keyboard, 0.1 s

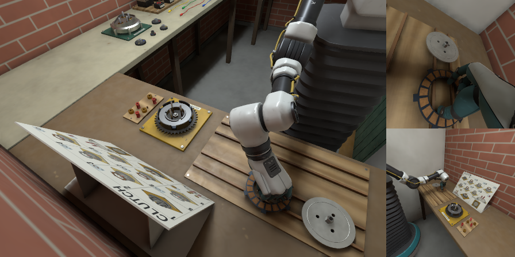R 174 531 221, 0 100 0, 55 0 -84, 29, tips 17 12 125, 22 77 125, 6 35 76, -9 33 67, -20 32 66. Base. Camera 558, -4 76 65, 100 6 0

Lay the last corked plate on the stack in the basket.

> a2 r14 w3 e1 z32
